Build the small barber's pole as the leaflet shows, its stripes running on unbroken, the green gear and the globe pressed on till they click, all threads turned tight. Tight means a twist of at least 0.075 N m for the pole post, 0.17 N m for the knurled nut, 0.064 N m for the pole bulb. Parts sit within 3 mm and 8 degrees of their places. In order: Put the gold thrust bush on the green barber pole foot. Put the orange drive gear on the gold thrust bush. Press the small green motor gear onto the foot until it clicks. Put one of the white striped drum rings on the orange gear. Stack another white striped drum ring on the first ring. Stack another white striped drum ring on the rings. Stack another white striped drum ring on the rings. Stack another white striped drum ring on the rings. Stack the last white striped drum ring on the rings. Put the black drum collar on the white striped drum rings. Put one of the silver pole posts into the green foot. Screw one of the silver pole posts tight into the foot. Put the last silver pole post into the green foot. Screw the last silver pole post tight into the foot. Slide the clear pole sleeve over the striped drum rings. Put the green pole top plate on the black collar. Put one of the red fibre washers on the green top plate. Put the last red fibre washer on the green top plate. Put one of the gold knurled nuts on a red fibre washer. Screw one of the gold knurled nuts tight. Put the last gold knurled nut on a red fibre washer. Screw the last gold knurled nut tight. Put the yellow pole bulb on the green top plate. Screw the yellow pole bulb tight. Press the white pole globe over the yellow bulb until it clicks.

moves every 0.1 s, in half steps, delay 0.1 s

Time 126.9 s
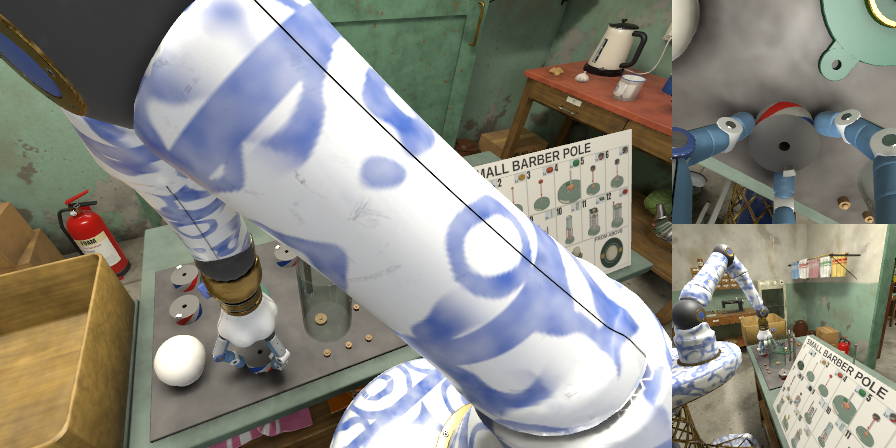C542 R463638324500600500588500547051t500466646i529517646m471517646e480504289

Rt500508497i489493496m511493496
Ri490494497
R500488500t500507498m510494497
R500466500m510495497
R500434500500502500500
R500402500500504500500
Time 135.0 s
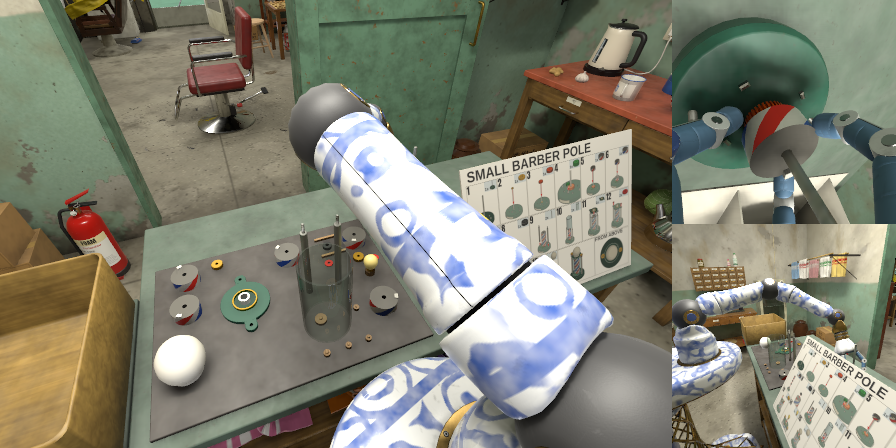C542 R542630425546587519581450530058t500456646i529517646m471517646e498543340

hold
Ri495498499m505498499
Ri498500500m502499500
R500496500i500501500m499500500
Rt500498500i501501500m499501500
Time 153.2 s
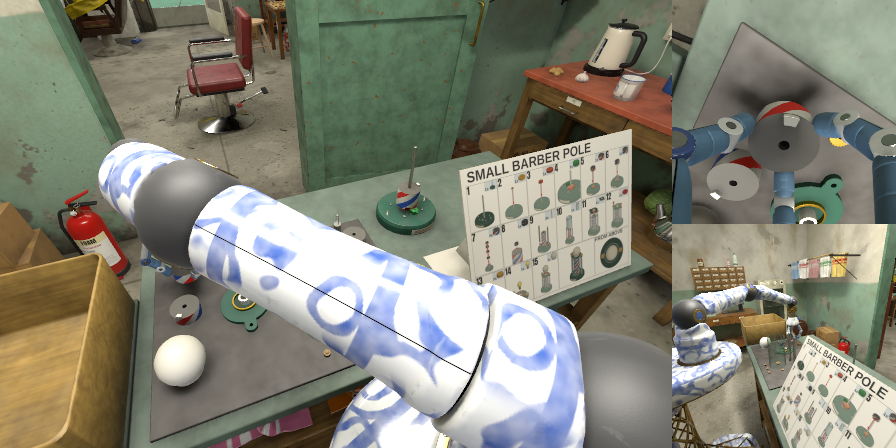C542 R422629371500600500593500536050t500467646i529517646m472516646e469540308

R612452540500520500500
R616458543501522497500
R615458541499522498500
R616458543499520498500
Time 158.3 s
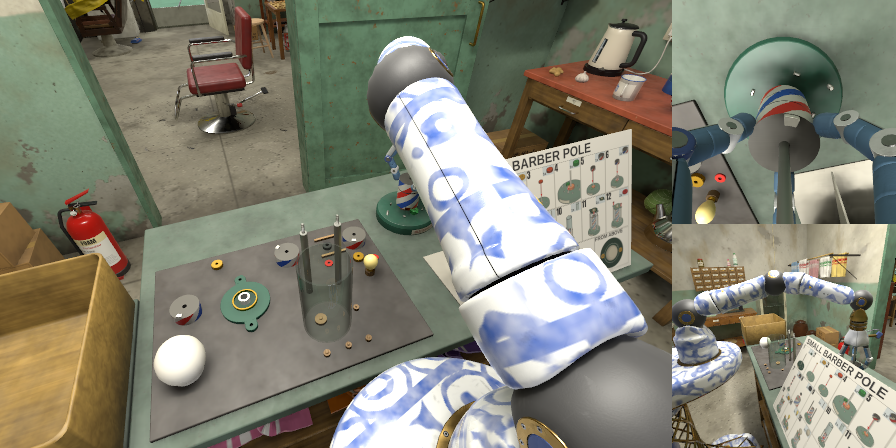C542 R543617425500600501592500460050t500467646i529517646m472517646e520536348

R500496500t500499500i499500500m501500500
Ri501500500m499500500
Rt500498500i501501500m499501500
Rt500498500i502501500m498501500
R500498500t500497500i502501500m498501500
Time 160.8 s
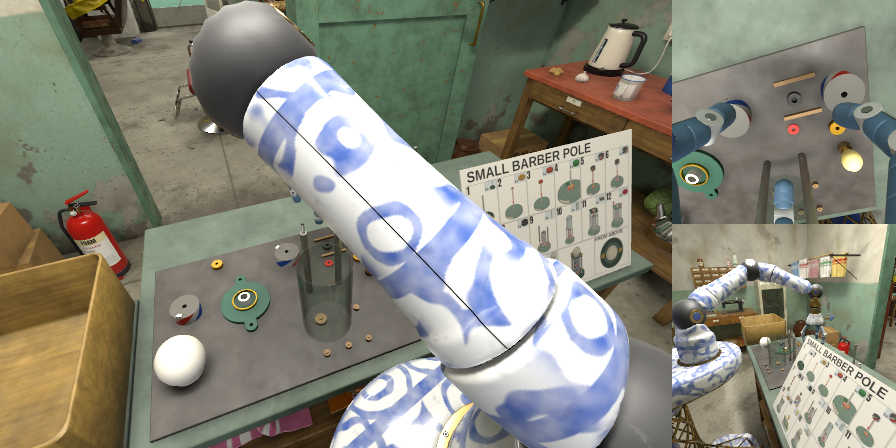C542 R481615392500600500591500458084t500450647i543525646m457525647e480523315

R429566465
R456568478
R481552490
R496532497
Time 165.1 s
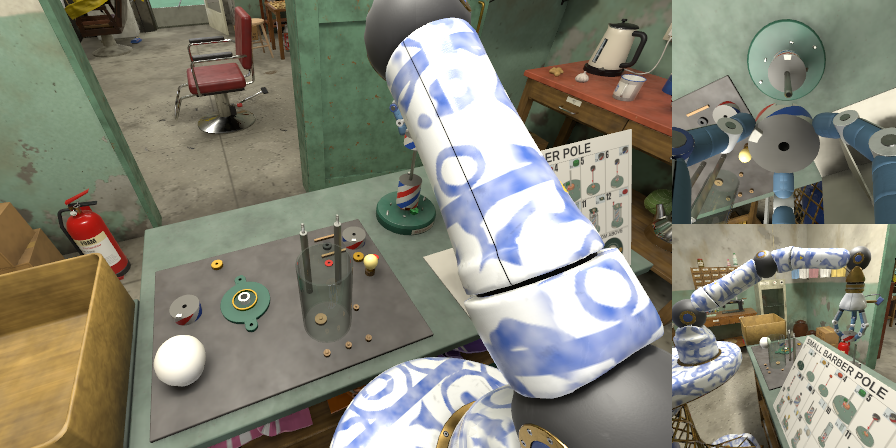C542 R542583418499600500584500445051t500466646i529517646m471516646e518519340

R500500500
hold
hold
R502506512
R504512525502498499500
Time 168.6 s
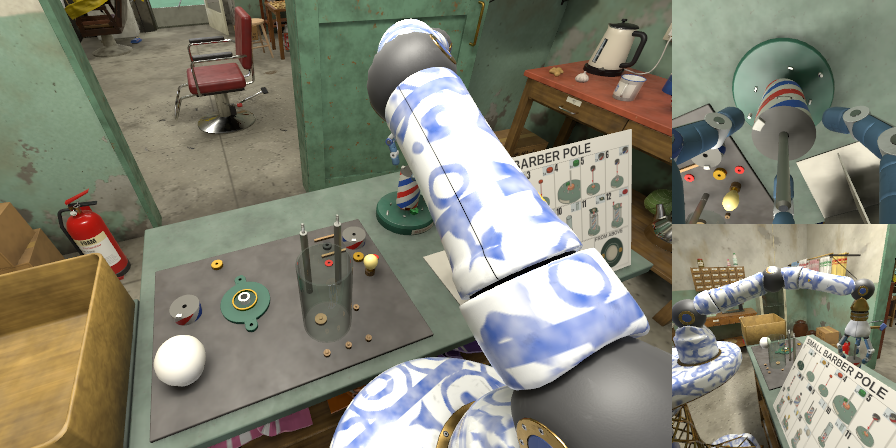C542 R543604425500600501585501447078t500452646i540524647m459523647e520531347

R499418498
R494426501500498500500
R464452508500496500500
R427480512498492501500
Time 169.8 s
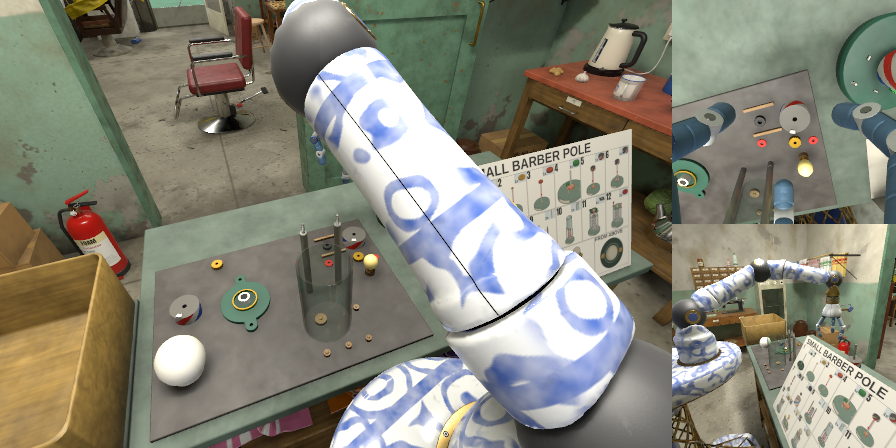C542 R496601408500600501591501460084t500450646i543525647m456525646e493522328

R409534431500492500500e440494439
R409532428500492500500
R409532428500492500500
R409534428499492498500
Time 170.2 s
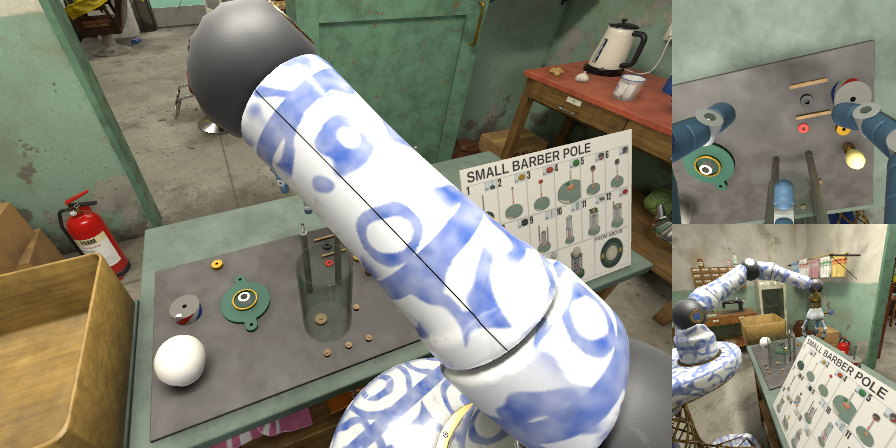C542 R476608392500600501594501465084t500450646i543525647m456525646e482520315

R408536429497492499500
R408536429498492501500
R410532430500492500500e463512447
R409532428500492500500e463518447
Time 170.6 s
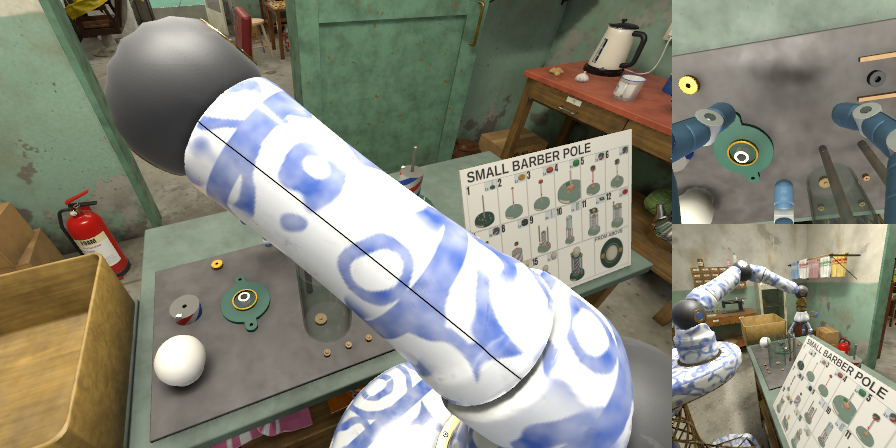C542 R457616376500600500596500471084t500450646i543525647m456525646e474522303

R408534429500492500500e467522452
R409536431498492501500e471524454
R409534431499492503500e473526458
R409534431501492502500
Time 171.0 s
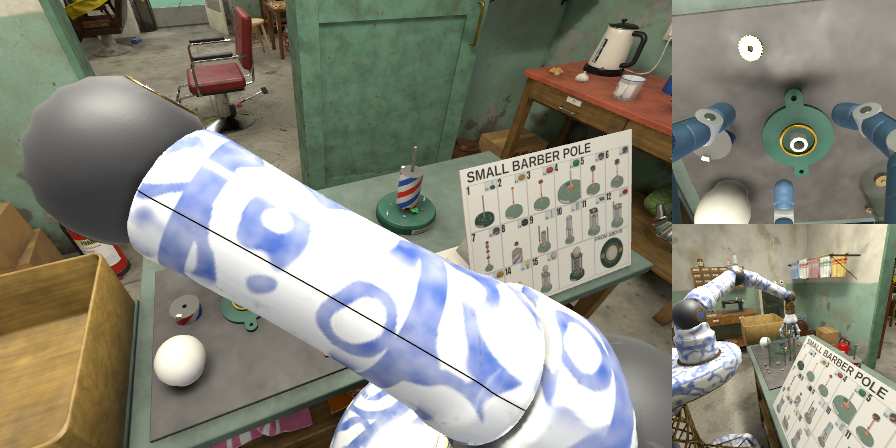C542 R437623361500600500597500477084t500450646i543525647m456525646e467528293

R413536431500492500500
R422534439498492501500
R451530463
R484524488
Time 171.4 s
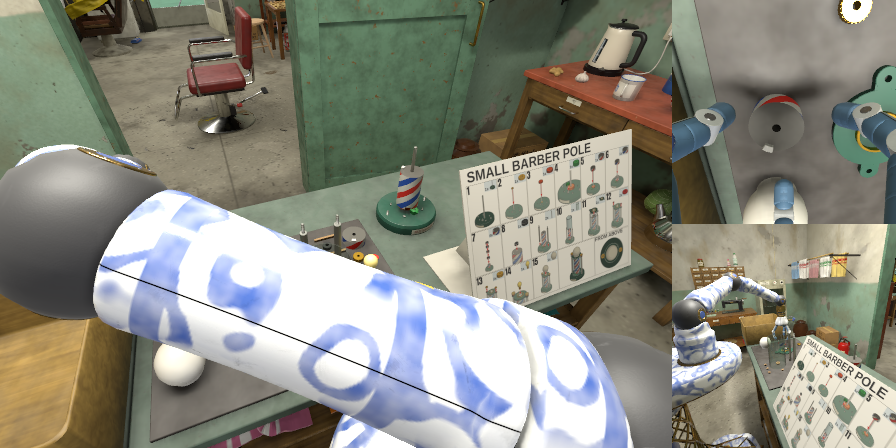C542 R422631348500600500598500482084t500450646i543525647m456525646e463534287

R500512500501500502500
hold
hold
R504510498t500503500i498499500m503499500
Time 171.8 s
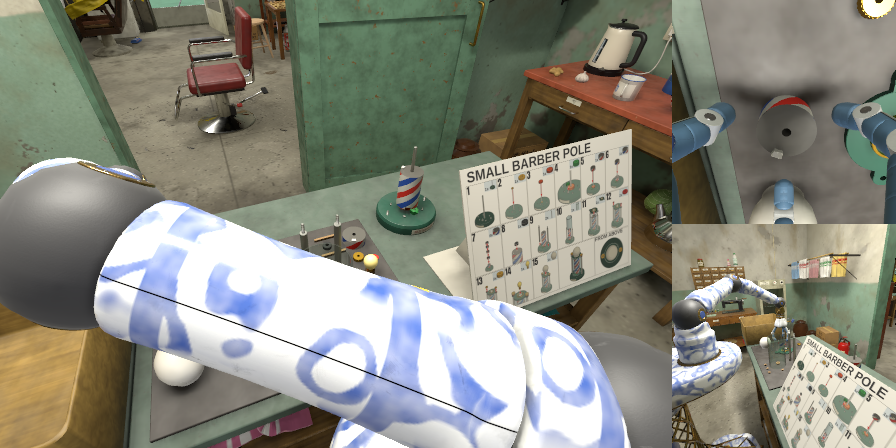C542 R421632348500600500598500482084t500450646i543525647m456525646e463535287

R505522497t500509500i493496500m507496500
R504528498t500512500i490494500m510494500
R502526499t500512500i490494500m510494500
R502514499t500511500i489494500m510494500
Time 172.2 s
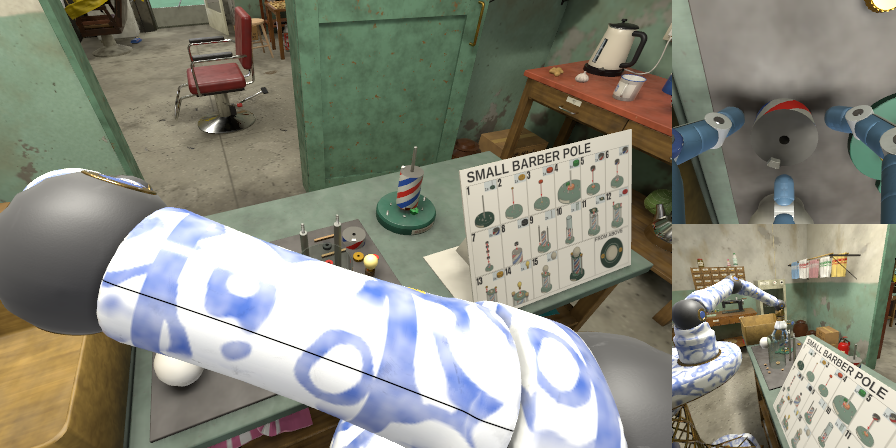C542 R422638347500600500598500482064t500461646i535520647m465520647e462538287

R500504500t500502500i497498499m503498500
R500500500t500506499i492495498m508496498
Rt500503500i499499500m503498500
Ri496498499m503498499
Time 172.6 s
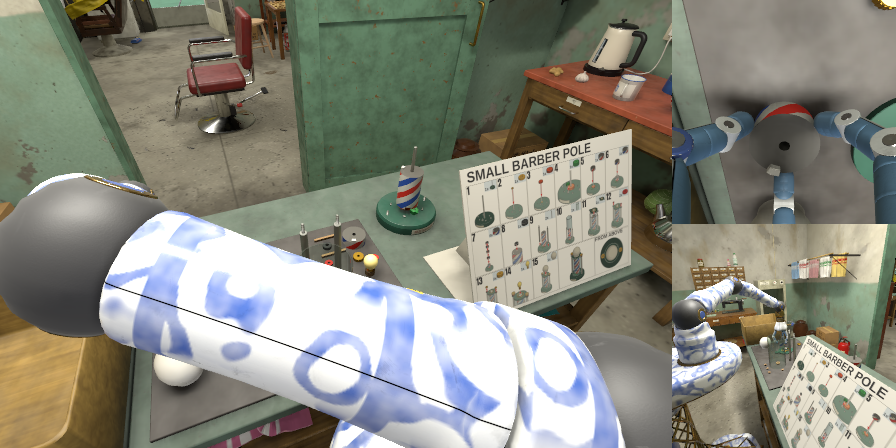C542 R422639347500600500598500482052t500466646i530517646m470517646e462538287

Rt500505499i492496498m507496498
Rt500508497i487493496m511493496
Ri488493496
R500496500m511494497
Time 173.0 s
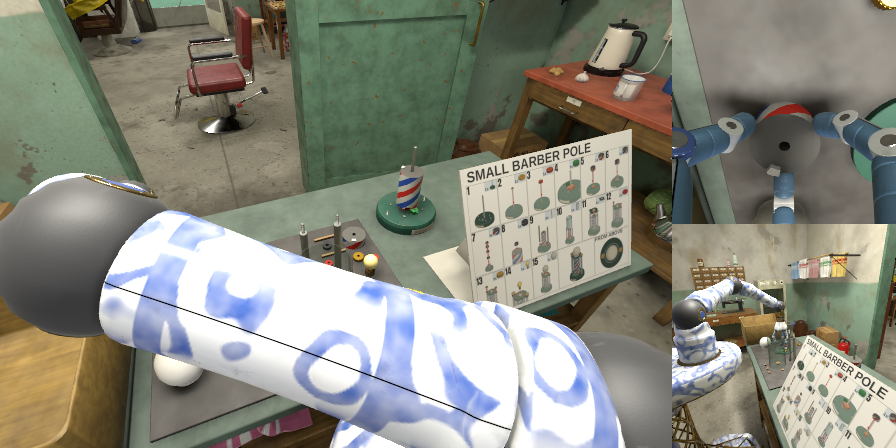C542 R422638347500600500598500482051t500467646i529517646m470517646e462538287

R503478501500502500500
R510458506500508500500
R540442524500516500500e512462496
R572436541500522500500
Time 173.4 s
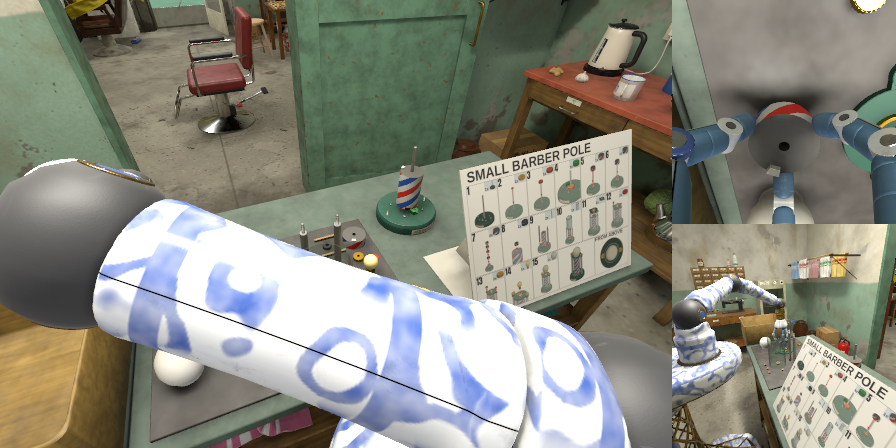C542 R426631350500600500597500476051t500467646i529516646m471517646e464532287

R592442553500524500500
R600452560499524498500
R604458563499524498500
R605458562499526498500
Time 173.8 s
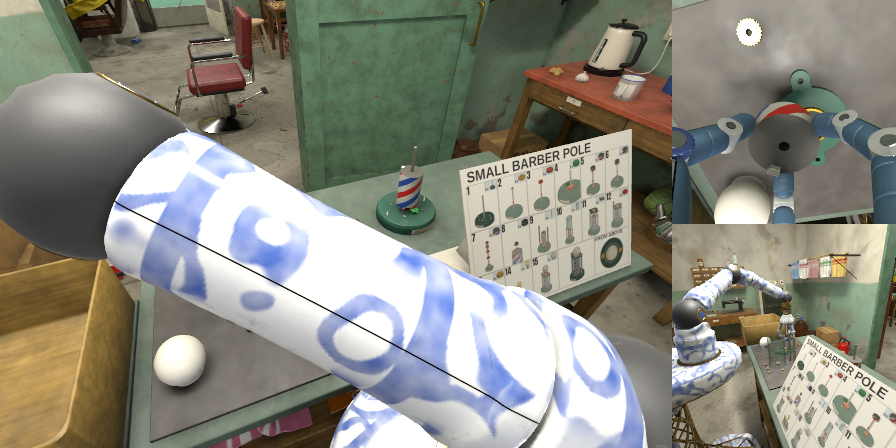C542 R446620363499600500591501459051t500467646i529516646m471517646e469522292

R605458562499526498500e527476538
R604458563500524500500e527482538
R603458561500524500500
R604456560499524498500
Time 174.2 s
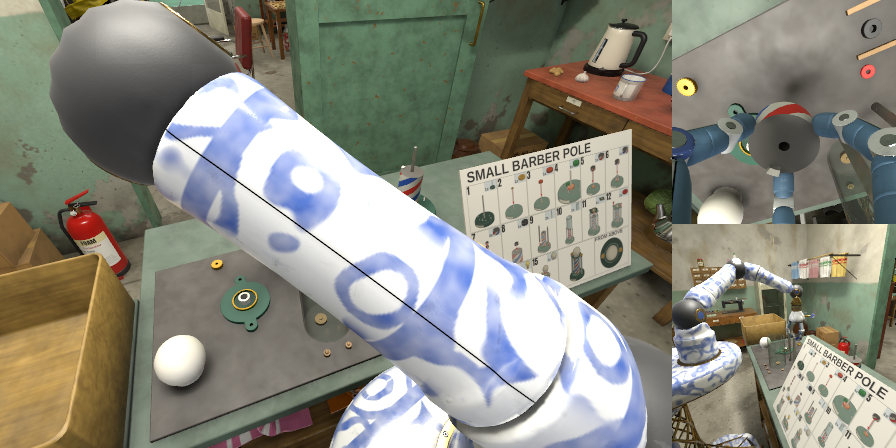C542 R469611377499600500582501442051t500467646i529516646m471517646e476517301

R605458562499526498500
R604458563500526500500
R604458563502524499500
R603458561502524499500e538504554
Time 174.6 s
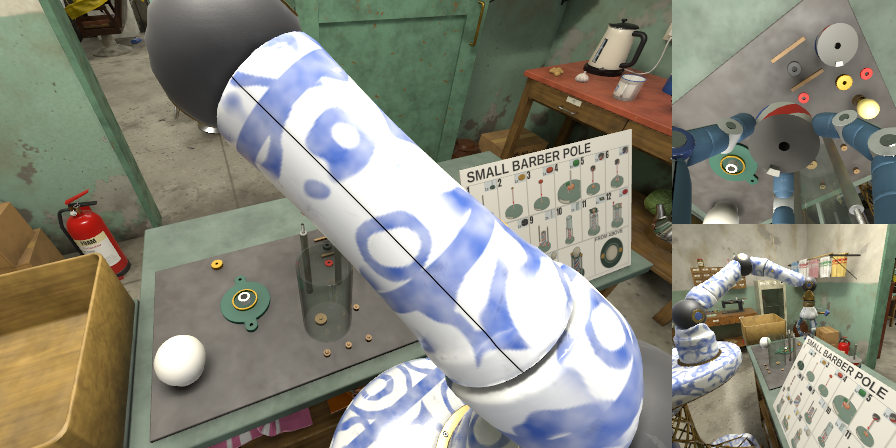C542 R491601390499600500569500428051t500467646i529516646m471517646e485515313

R603458561500524500500
R603458561500524500500
R604458563502526499500i489496497
R603458561501526497500
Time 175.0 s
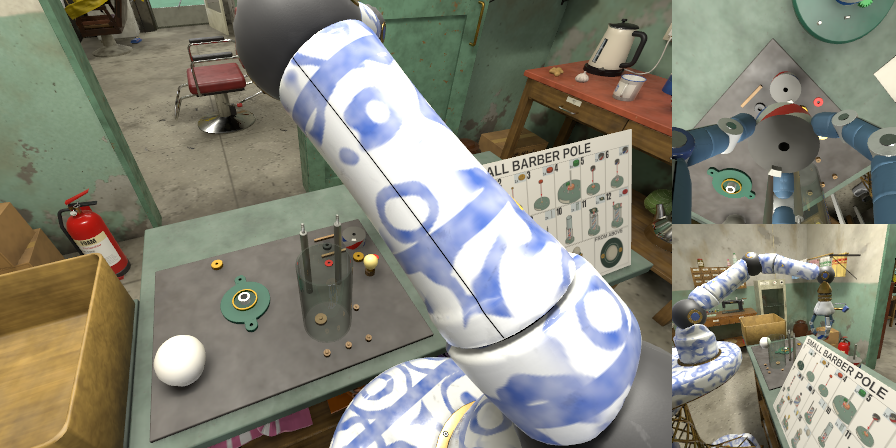C542 R514592404499600500554500416050t500467646i529516646m470517646e496516326

R604458563500524500500
R600462560500522500500
R580472548500518500500
R555484534502514499500
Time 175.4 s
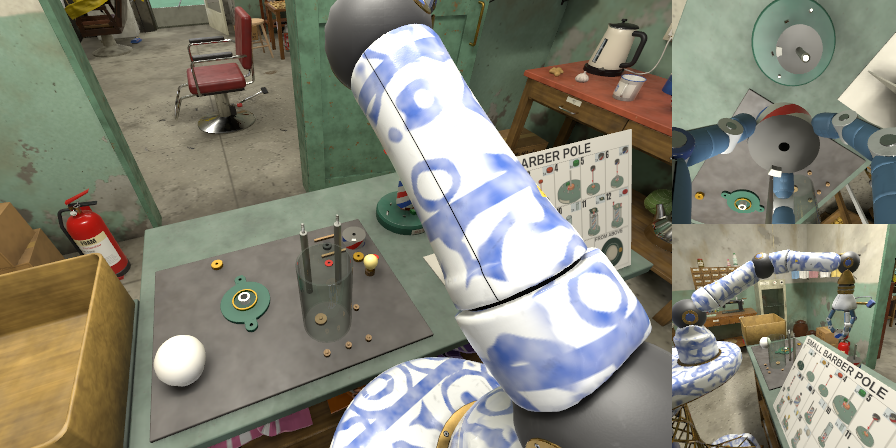C542 R534584417500600499540499408050t500467646i529516646m470517646e512521339

R530492518503508501500
R513496507
R504498503
hold
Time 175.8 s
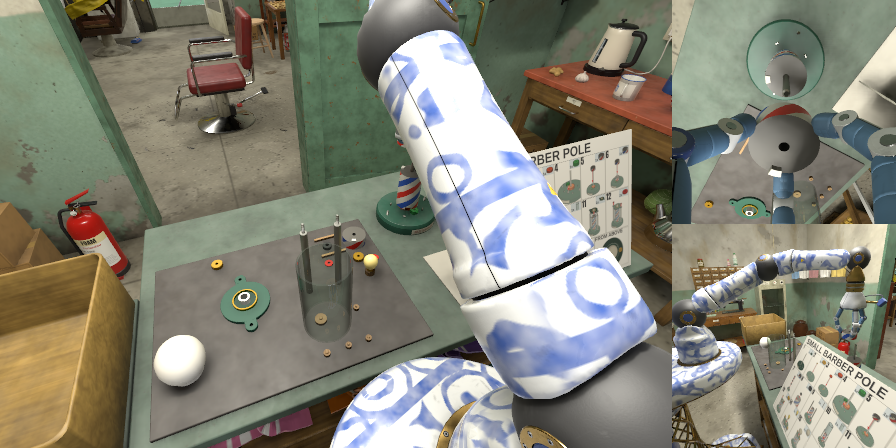C542 R538583420499600500536500407050t500467646i529516646m470517646e516522341

R500500500
hold
R501500502500502500500
R510506510499506498500
R519512519499510498500
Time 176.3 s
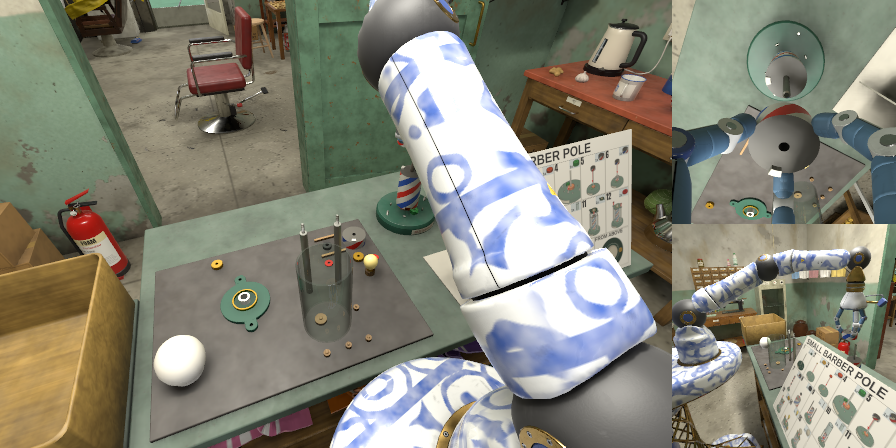C542 R539584421500600500535500406050t500467646i529516646m470517646e517523342

R523522522500510500500
R519526519500510500500
R511522512
R505516504i488496497m512495497
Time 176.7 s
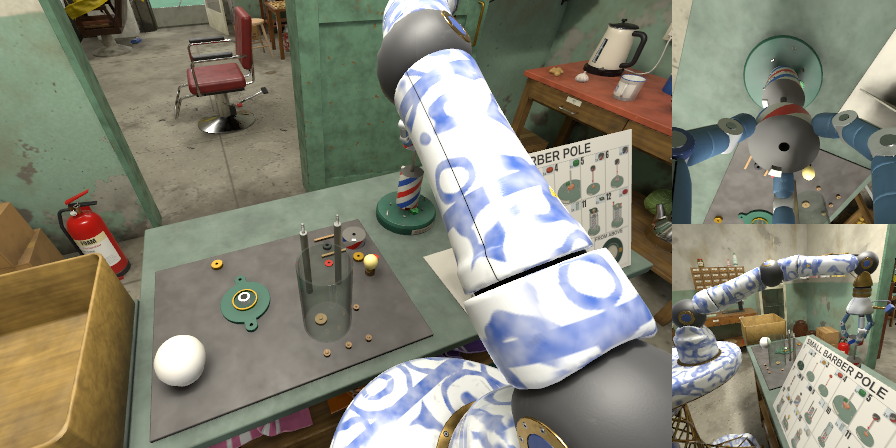C542 R543589425500600500528499404050t500467646i529516646m470517646e523528346

R500508500
hold
R500500500
hold
R500502500
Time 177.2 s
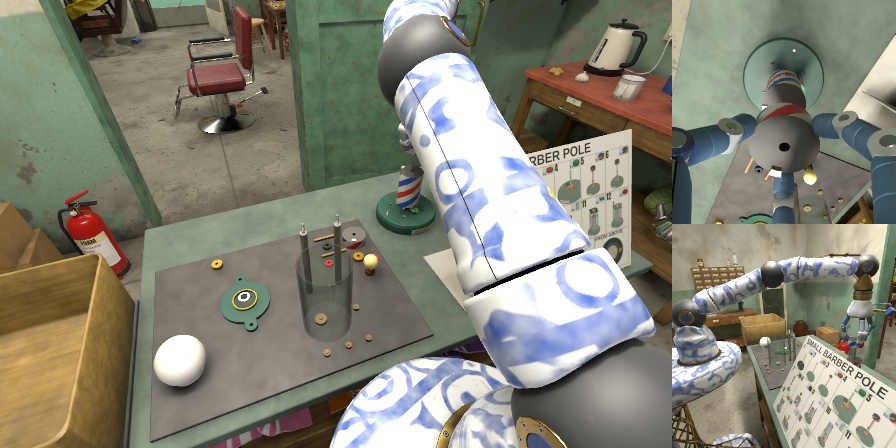C542 R543590425500600500528500404050t500467646i528517646m470517646e522529346

R500518500e490514503
R500538500e487520505
R500554500
R502560499
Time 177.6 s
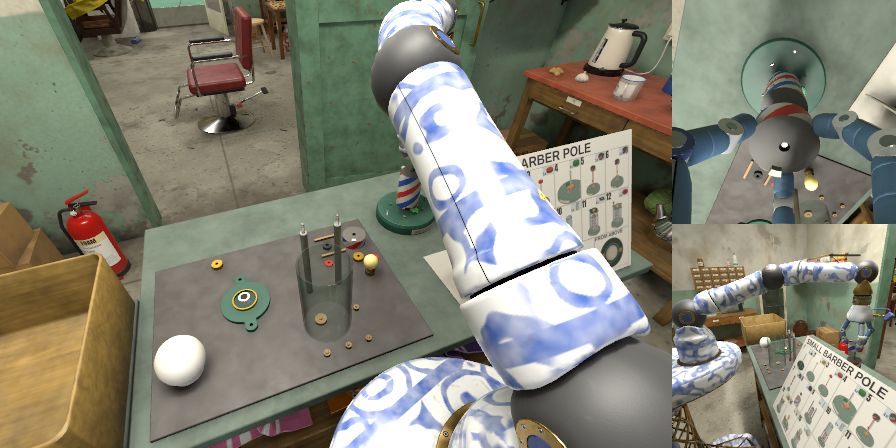C542 R543597425500600500528500404050t500467646i528517646m470517646e520532347

R500548500
R500530500
R499514498
Rt500506499m513495496
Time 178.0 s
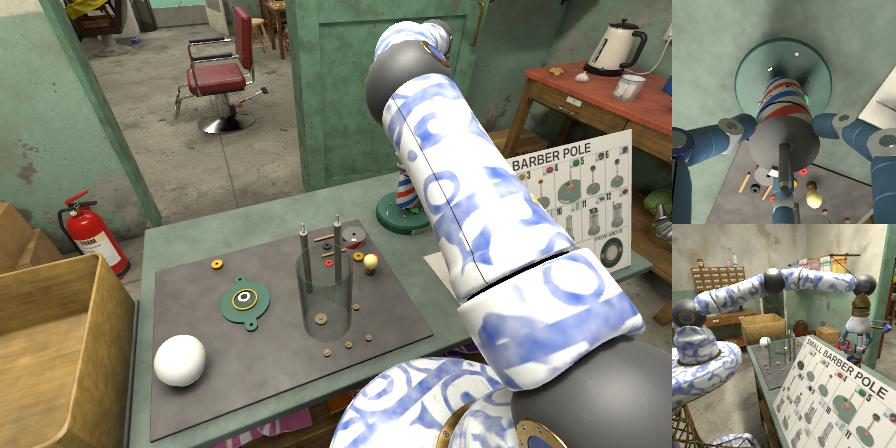C542 R543605425500600500528500404050t500467646i528517646m470517646e519535347

R500498500
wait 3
R500498500t500503499i494498498m507497498
Rt500500499i499500500m501500500
R500498500t500499500i501500500m499500500
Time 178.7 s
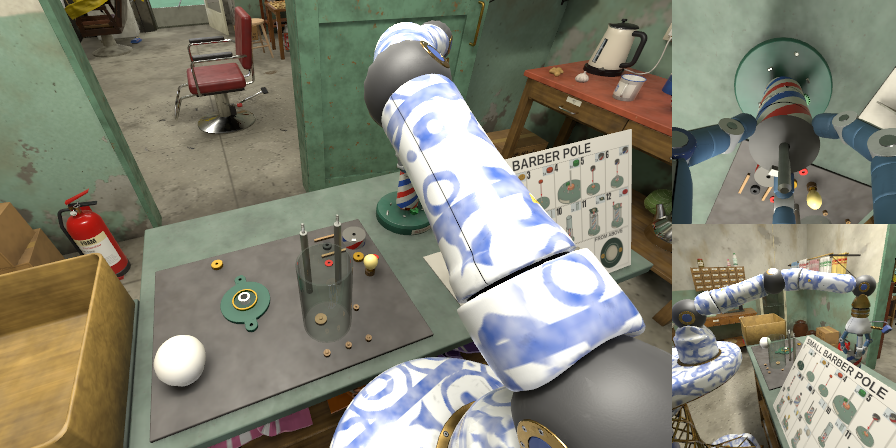C542 R543605425500600500528500404051t500467646i529517646m470517646e519535347

Rt500498500i501501500m499501500
Rt500498500i502501500m498501500
R500496500t500497500i502502500m498501500
R500484500t500492500i507504500m493504500
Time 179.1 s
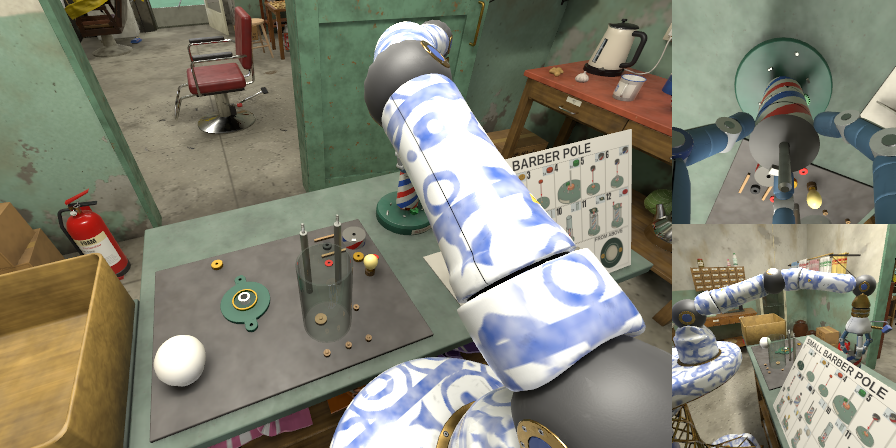C542 R543605425500600500528500404055t500465646i531518647m468518647e519535347

R502470499t500486501i512507500m489507500
R502446499500498500500t500487501i511506500m490506500
R495430496500492500500i508504500
R476436485500474500500
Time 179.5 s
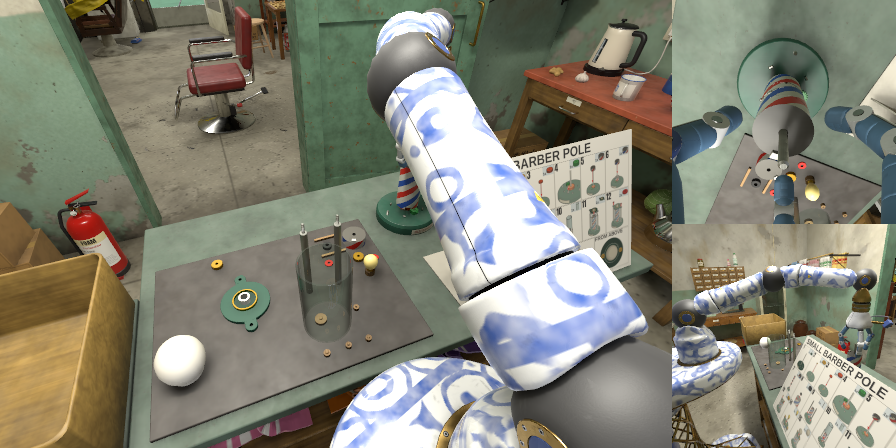C542 R543596425500600500530500404080t500451647i541524647m458524647e520530346

R454460470498456501500
R429494452498444501500e430460454
R410524437500438500500e410462442
R404542431499436498500
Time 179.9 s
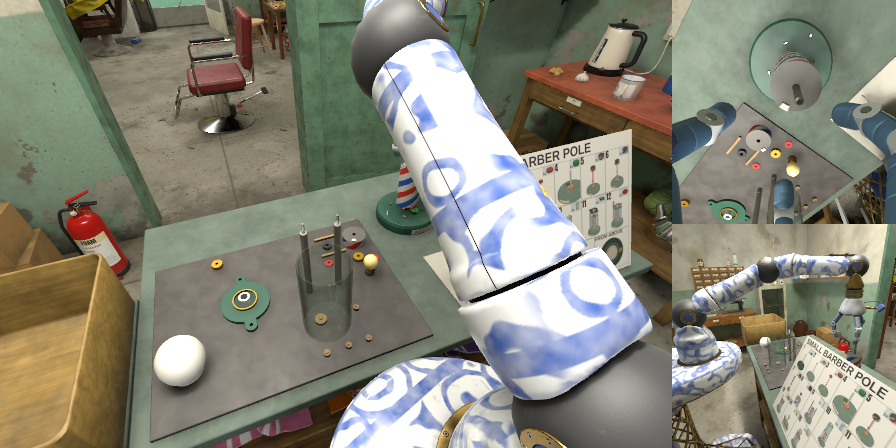C542 R532590417500600500560500420084t500450647i543525647m457525647e507521336

R411552434499436498500
R423566446498434501500
R436582457498432501500
R454594468500436500500
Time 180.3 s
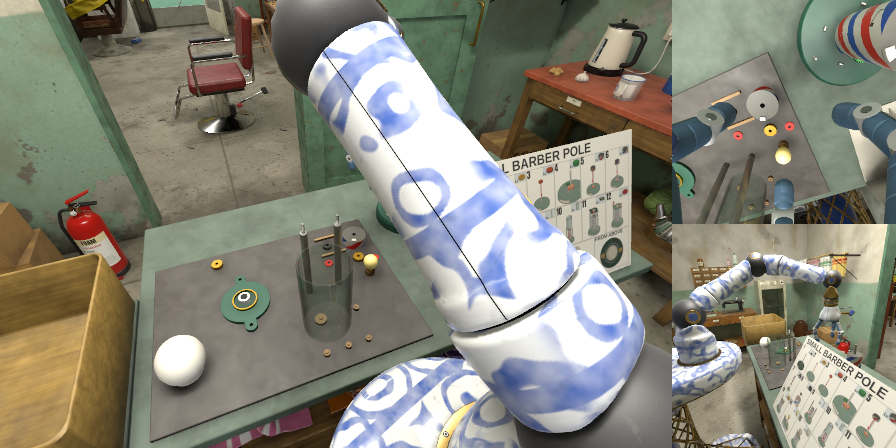C542 R513603403500600500591500458084t500450647i543525647m457525647e496517327

R470598478500442500500e480528504
R481598485500446500500
R492590493500454500500
R496566497500466500500
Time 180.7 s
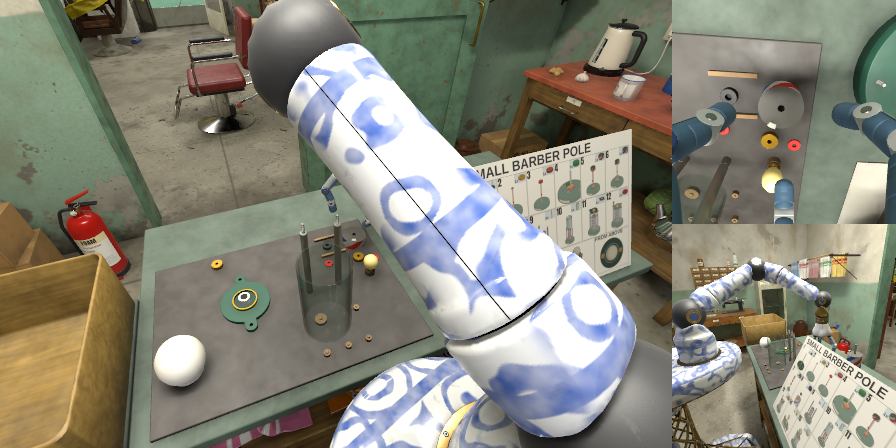C542 R507625399500600500600500500084t500450647i543525647m457525647e493524329

R499542498500480500500
R500520500500492500500
hold
hold
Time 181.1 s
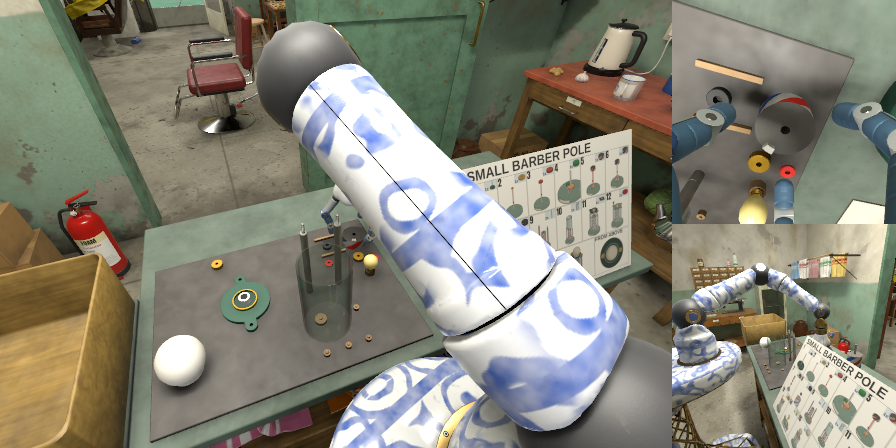C542 R507633399500600500599500513084t500450647i543525647m457525647e493527331

R502498499500500500500
R502500499t500503500i498499500m502499500
R502510499t500508500i493496500m507496500
R504522498t500512500i490494500m510494500
R504526498t500512500i490494500m510494500
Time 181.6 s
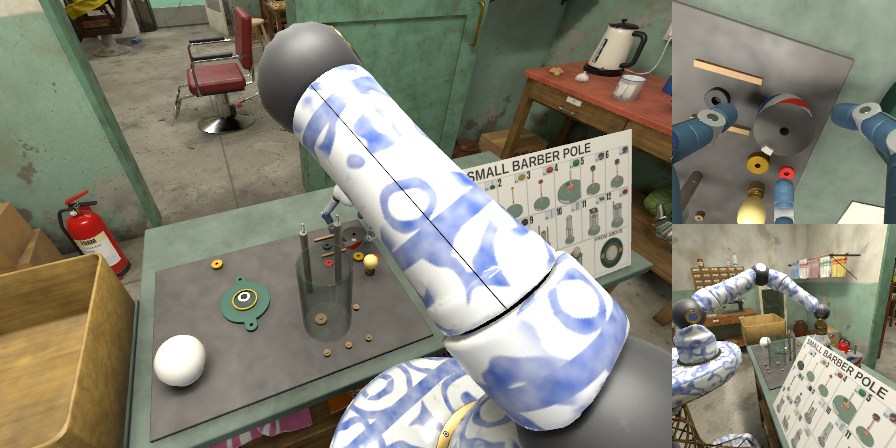C542 R507634399500600500599500513076t500455647i540523647m460523647e493528332

R502524499t500512500i490494500m510494500
R500514500t500504499i496498499m504498499
Rt500507498i491495498m509495498
R500500500t500501500i499500500m501500500
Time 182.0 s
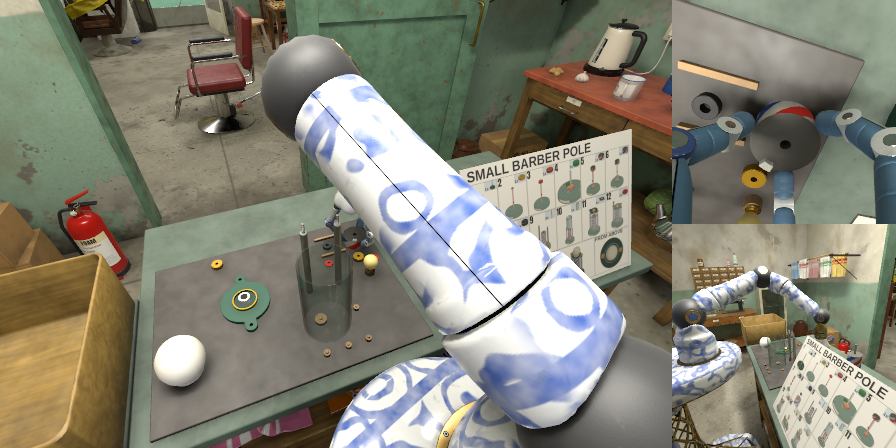C542 R507638398500600500599500513053t500466646i530517646m470518646e493530333

Rt500504499i496498499m504498499
Rt500507498i492495498m508495498
Rt500510497i488493496m512493496
R500496500
R500480500
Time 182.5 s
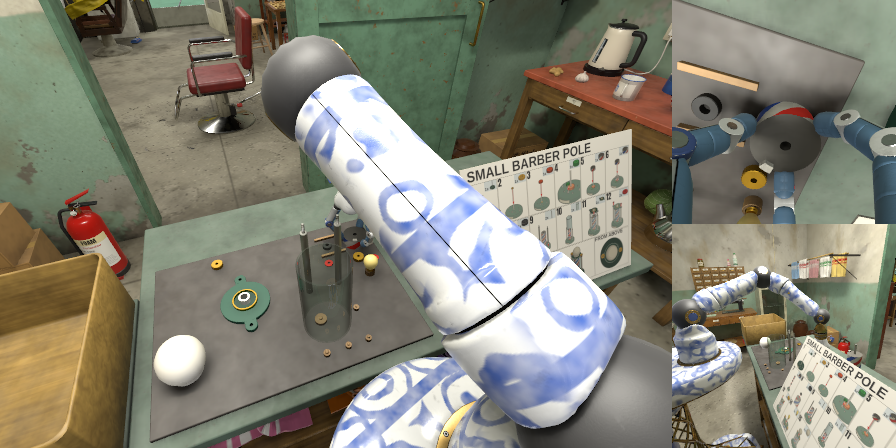C542 R507638398500600500599500513050t500468646i529517646m471517646e493530333

R502456499500498500500i489494497
R506422503
R513396507500498500500
R525386514500498500500e517452482
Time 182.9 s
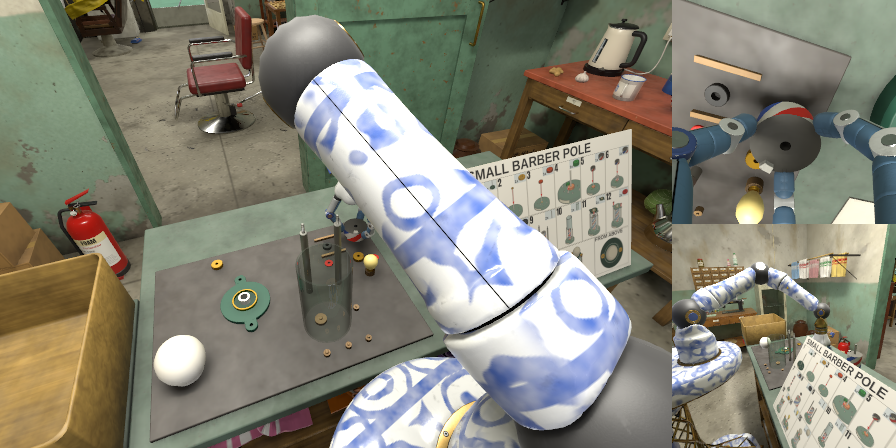C542 R508626399500600500599500514050t500468646i529517646m471517646e495521329

R538388520498496501500e527460490
R551398527
R566408535500498500500
R581422541500498500500
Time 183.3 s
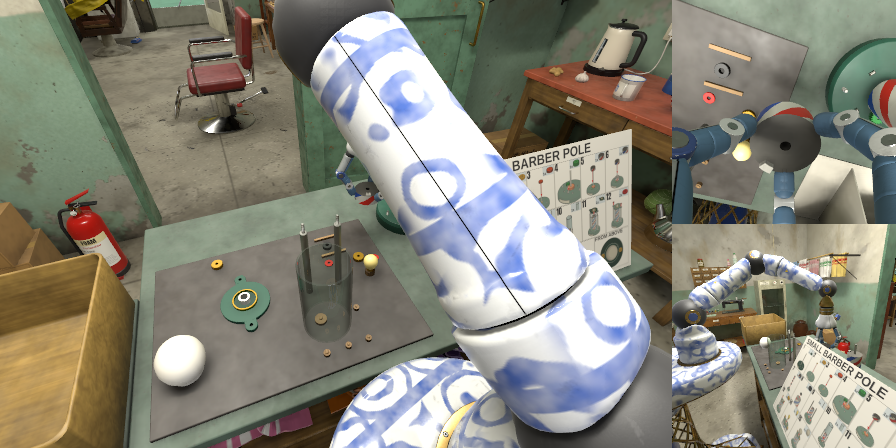C542 R517602404500600500599500516050t500468646i529517646m471517646e503513329

R588434546500496500500
R594440549
R592446549500498500500
R574460537500498500500
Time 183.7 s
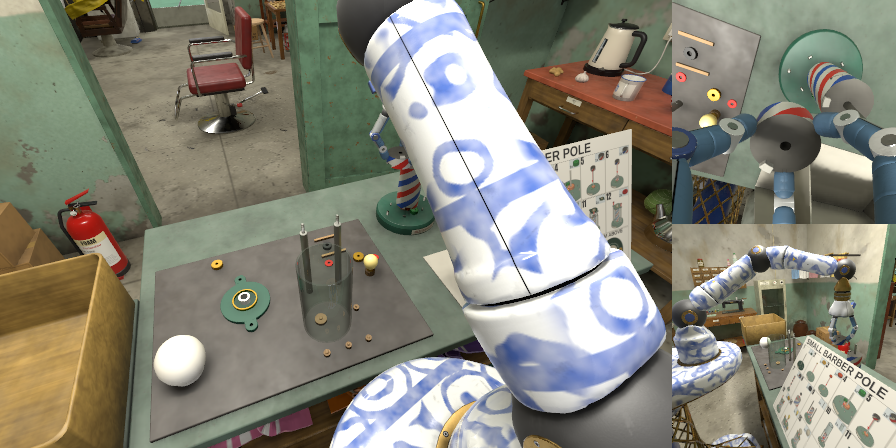C542 R537588414500600500598500518050t500468646i529517646m471517646e518515338

R553476526500498500500
R526490515
R511494508
R504498503
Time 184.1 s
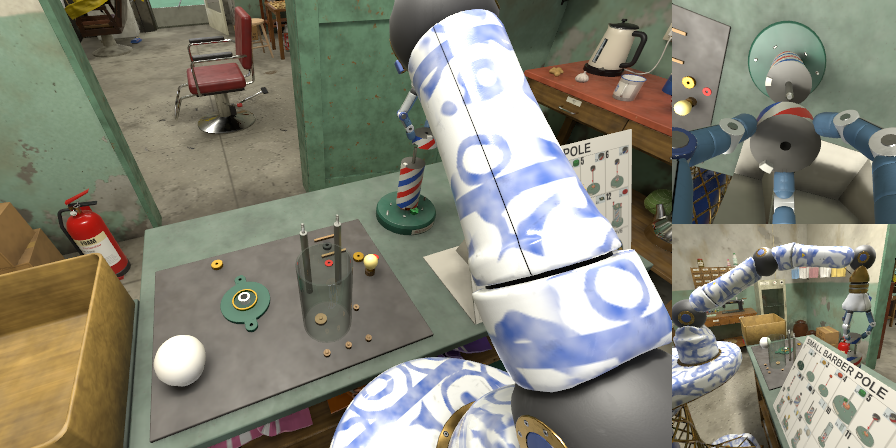C542 R546583420500600500598501519050t500468646i529517646m471517646e525518342

hold
hold
hold
R491506509501504497500
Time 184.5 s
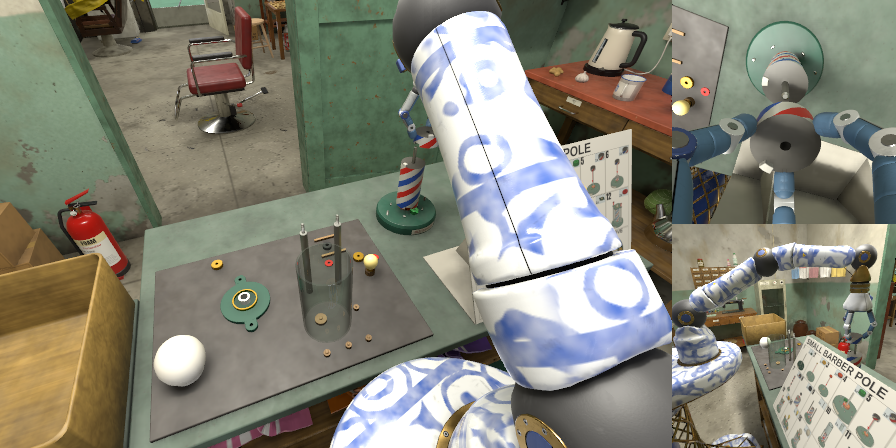C542 R547583420500600500598500519050t500468646i529517646m471517646e525518342

R481514519501508497500
R478522523501510497500
R484526520502508499500
R490522512
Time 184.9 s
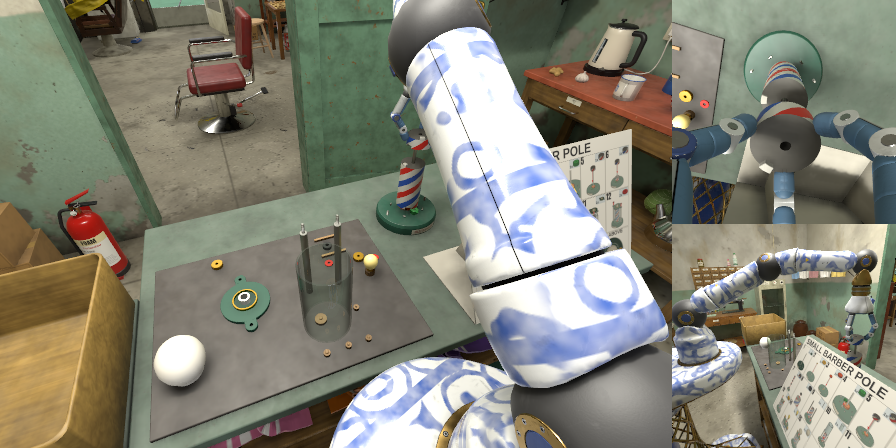C542 R543587424502600500599498513050t500468646i529517646m471517646e524523344

R496516505500502500500
R500508500
hold
hold
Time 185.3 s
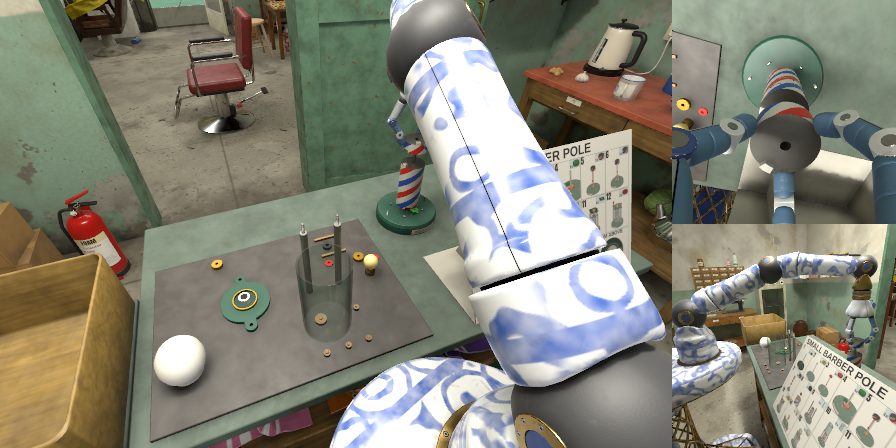C542 R542590424502600500599498512050t500468646i529517646m471517646e524524345

hold
R500510500
R500522500
R500532500e488514504
R500536500
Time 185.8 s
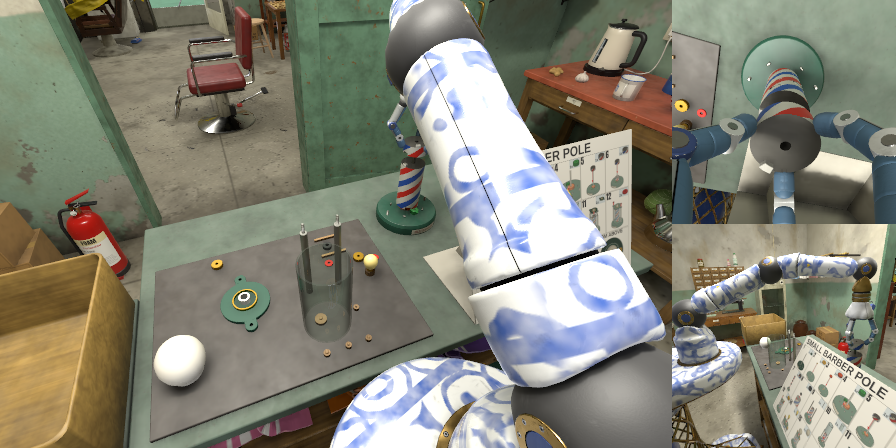C542 R542593425501600500599499512050t500468646i529517646m471517646e523526345

R500528500
R500518500t500508498i488495497m511494497
R500508500
hold
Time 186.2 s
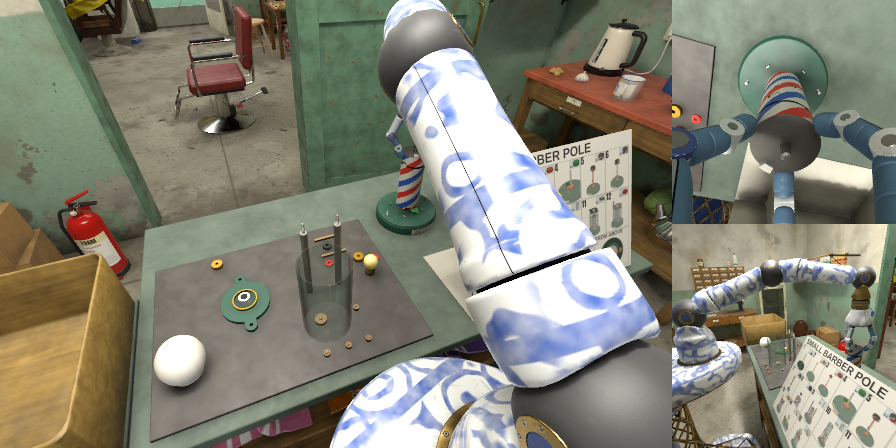C542 R542599425501600500599499512050t500468646i529517646m471517646e522528346

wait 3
Rt500504499i494497498m506497498
R500498500t500499500i499500500m501500500
Ri501500500m499500500
Rt500498500i501501500m499501500
Rt500498500i502501500m498501500
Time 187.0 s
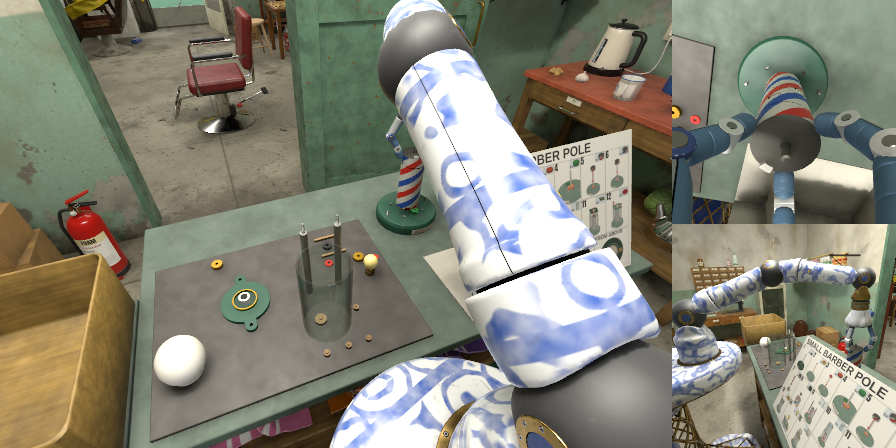C542 R542598425501600500599498512053t500467646i530518647m469518646e522528346

R500496500t500497500i502502500m498501500
R500484500t500493500i506503500m494503500
R500472500i505502500m496502500
R500468500t500495500m497502500
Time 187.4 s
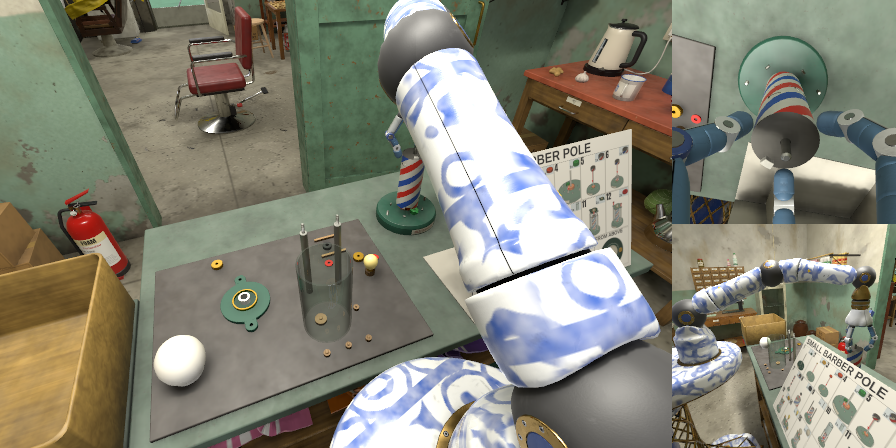C542 R542596425501600500599498512062t500462646i534520647m466520647e523527345

R499470498
R502480499
hold
R500500500
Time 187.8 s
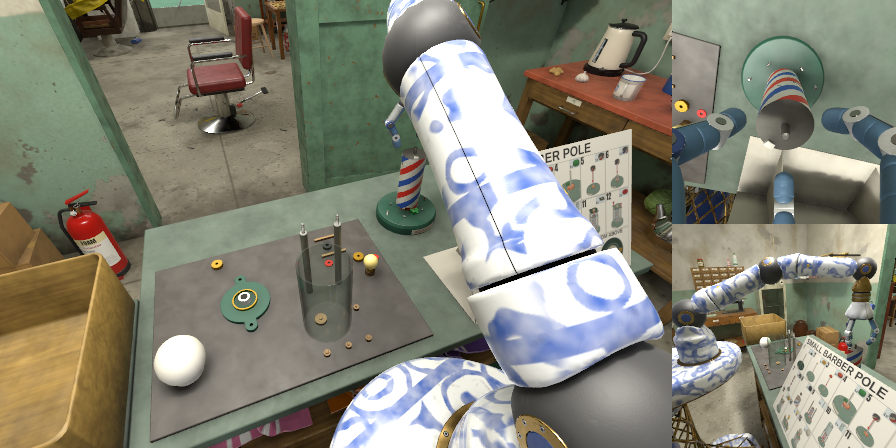C542 R542591425502600500599498512067t500458646i536521647m464521646e523525345

hold
R499498498t500502500i498499500m502499500
R499488498500502500500t500508500i493496500m507496500
R493478495501508497500t500512500i490494500m510494500
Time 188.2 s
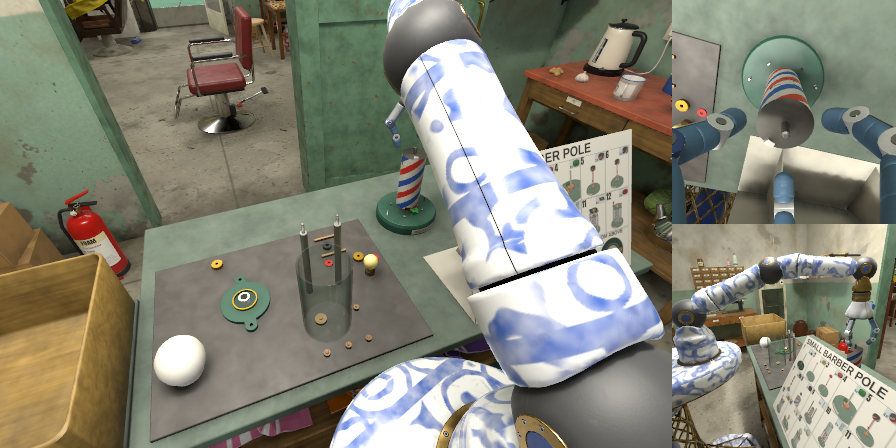C542 R542590424502600500599498512063t500461646i534520647m466520647e523525345

R466478479501516493500t500512500i490494500m510494500
R437488459500524491500t500512500i490494500m510494500
R418506444499528489500t500501500i498499500m502499500
R409522440499528489500t500504499i494496498m506496498
